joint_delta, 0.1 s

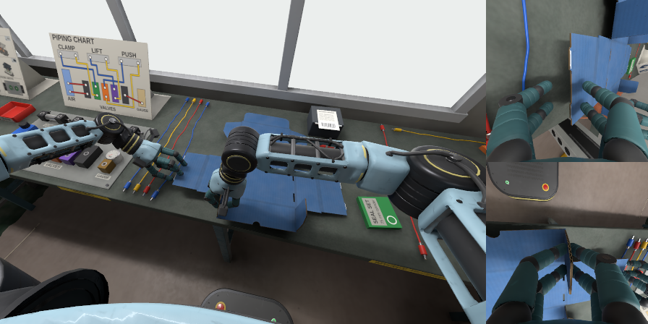R joints 79 7 -92 97 79 -73 -3, 365 125 92, -1 27 -96, -6 96 27, 0, tips 19 -5 129, 19 7 131, -19 7 131, -19 -6 130. L joints 78 75 -102 89 -46 60 -93, 452 305 58, 4 -67 -75, 5 -74 67, 43, tips 19 30 131, 19 -29 131, -19 -30 131, -19 29 131. Torso joints 665. Base. Head 11 52. Camera 127 17 579, 61 12 -79, 20 -98 0

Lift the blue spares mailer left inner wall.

R503500503501503496501500t500519488i500469479m500470479r500529480 L498481500536480462545501t500500500i500500500m500500500r500500500 B500500500
